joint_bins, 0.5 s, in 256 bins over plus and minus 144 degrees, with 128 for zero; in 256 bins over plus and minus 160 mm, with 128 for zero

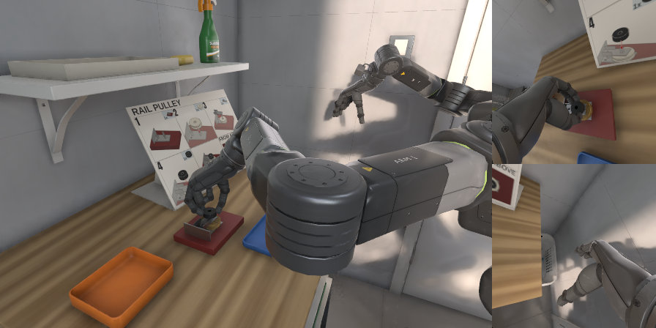R joints 98 27 -64 101 -123 100 -118, 566 -85 184, 0 0 -100, 100 0 0, 96, tips 15 -12 123, 21 106 124, 4 106 125, -13 107 122, -28 104 102. L joints 118 90 -107 115 54 -87 87, 434 520 67, 1 -1 -100, -50 -87 0, 23, tips 14 -27 124, 24 -65 125, 6 -66 125, -10 -42 56, -22 -42 51. Torso joints 169. Base. Camera -94 742 419, 79 -48 -39, -52 -86 0

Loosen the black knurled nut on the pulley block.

128 128 128 128 128 128 128 255 128 128 128 128 128 128 128 128 128 128 128 128 128 128 128 130 112 122 109 147 108 172 23 128 128 128 128 127 128 128 128 128 128 128 128 128 128 128 128 128 128 128
